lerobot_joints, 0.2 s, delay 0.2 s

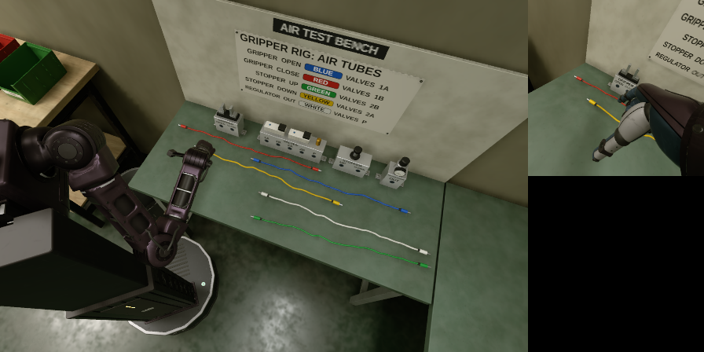R joints -40 6 51 127 49 -62 9, 216 -379 166, 21 27 -94, 79 -62 0, 61, tips 13 -11 103, 13 88 104, 5 37 63, -8 34 59, -18 32 53. Torso joints 887. Base. Camera -373 -423 1046, 44 -15 -89, -32 -95 1
{"j1.pos": -40.1, "j2.pos": 6.2, "j3.pos": 50.7, "j4.pos": 127.5, "j5.pos": 49.2, "j6.pos": -62.1, "j7.pos": 8.7, "grip.pos": 75, "thumb_x.pos": 12.7, "thumb_y.pos": -10.6, "thumb_z.pos": 103.2, "index_x.pos": 13.1, "index_y.pos": 88.4, "index_z.pos": 104.1, "middle_x.pos": 5.2, "middle_y.pos": 36.7, "middle_z.pos": 63.2, "ring_x.pos": -8.4, "ring_y.pos": 33.5, "ring_z.pos": 58.9, "little_x.pos": -18.1, "little_y.pos": 32.0, "little_z.pos": 52.6, "t1.pos": 887.1, "forward.pos": 0.0, "left.pos": 0.0, "turn_left.pos": 0.0}

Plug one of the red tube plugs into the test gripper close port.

{"j1.pos": -40.1, "j2.pos": 6.3, "j3.pos": 51.0, "j4.pos": 128.0, "j5.pos": 49.2, "j6.pos": -62.6, "j7.pos": 9.1, "grip.pos": 75, "thumb_x.pos": 12.5, "thumb_y.pos": -10.3, "thumb_z.pos": 103.3, "index_x.pos": 13.0, "index_y.pos": 89.1, "index_z.pos": 104.1, "middle_x.pos": 5.2, "middle_y.pos": 36.6, "middle_z.pos": 63.0, "ring_x.pos": -8.5, "ring_y.pos": 33.4, "ring_z.pos": 56.5, "little_x.pos": -17.2, "little_y.pos": 32.4, "little_z.pos": 50.3, "t1.pos": 865.8, "forward.pos": 0.0, "left.pos": 0.1, "turn_left.pos": 0.0}
